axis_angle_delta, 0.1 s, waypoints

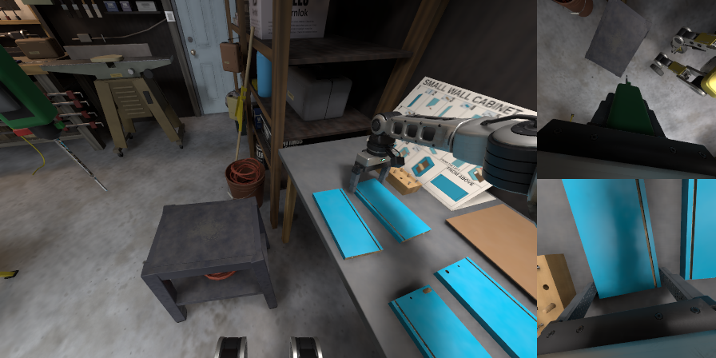R 553 -340 21, -17 -5 -98, -32 95 0, 110. L 360 327 383, 1 1 -100, -90 -43 -1, 42. Base. Head 0 44. Camera 122 0 463, 72 0 -70, 0 -100 0

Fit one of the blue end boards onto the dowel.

right position: 0.0 0.0 -0.4; rotation: -0.35 -0.48 0.80 0.7
left position: -0.1 0.0 0.0; rotation: 0.03 -0.12 -0.99 0.5; gripper: 3.2
base: 0.0 0.0 0.0
head: 0.0 -0.4
